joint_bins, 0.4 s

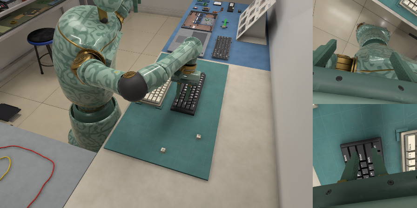R joints 132 44 -102 102 -126 130 -69, 541 -264 79, -6 -24 -97, -97 22 1, 26. L joints 156 43 -69 118 -89 146 -144, 301 176 292, 0 0 -100, 0 -100 0, 110. Torso joints 131. Base. Camera 479 -936 697, -5 71 -70, 100 7 0

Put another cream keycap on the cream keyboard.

138 150 101 81 121 112 59 61 128 128 128 128 128 128 128 255 128 128 128 128
